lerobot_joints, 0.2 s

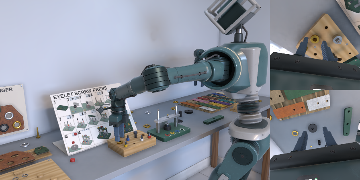R joints 80 80 -77 124 -90 95 -31, 351 -339 195, -1 -1 -100, -96 26 1, 45. L joints 91 70 -112 94 -91 69 -141, 436 416 69, 0 -1 -100, 26 -97 1, 39. Torso joints 436. Base. Camera -272 1241 540, 58 -78 -22, -81 -59 -3
{"right_j1.pos": 79.9, "right_j2.pos": 79.8, "right_j3.pos": -76.5, "right_j4.pos": 124.1, "right_j5.pos": -89.6, "right_j6.pos": 94.8, "right_j7.pos": -30.6, "right_grip.pos": 41, "left_j1.pos": 90.8, "left_j2.pos": 70.4, "left_j3.pos": -111.8, "left_j4.pos": 94.3, "left_j5.pos": -90.6, "left_j6.pos": 68.5, "left_j7.pos": -141.4, "left_grip.pos": 36, "t1.pos": 435.6, "forward.pos": 0.0, "left.pos": 0.0, "turn_left.pos": 0.0}

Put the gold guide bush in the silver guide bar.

{"right_j1.pos": 79.8, "right_j2.pos": 79.7, "right_j3.pos": -76.6, "right_j4.pos": 124.1, "right_j5.pos": -89.7, "right_j6.pos": 94.7, "right_j7.pos": -30.5, "right_grip.pos": 41, "left_j1.pos": 91.3, "left_j2.pos": 69.5, "left_j3.pos": -114.9, "left_j4.pos": 94.0, "left_j5.pos": -91.2, "left_j6.pos": 65.8, "left_j7.pos": -140.6, "left_grip.pos": 36, "t1.pos": 436.2, "forward.pos": 0.0, "left.pos": 0.0, "turn_left.pos": 0.0}
